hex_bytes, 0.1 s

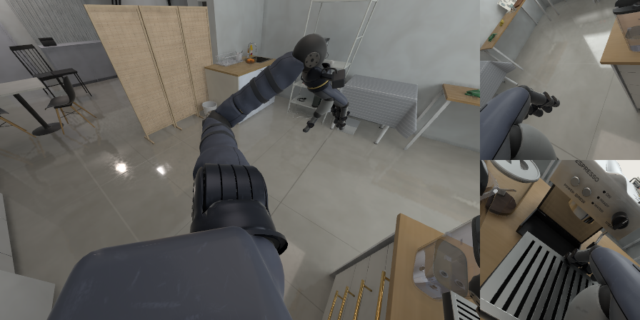R 495 499 -33, 4 100 -4, 78 -6 -62, 96, tips 16 -14 122, 22 112 122, 5 109 125, -12 109 121, -27 101 103. L 264 268 437, 0 100 0, -99 0 -17, 96, tips 15 12 123, 21 -106 124, 4 -106 125, -13 -107 122, -28 -104 102. Base. Head 80 43. Camera 660, 0 68 73, 100 0 0

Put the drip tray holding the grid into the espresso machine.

80080080080080080004E8008008008008008008008008008008008008008008008008008008008008000008008008008008008008008008008008008008008008007FE8007FD800800
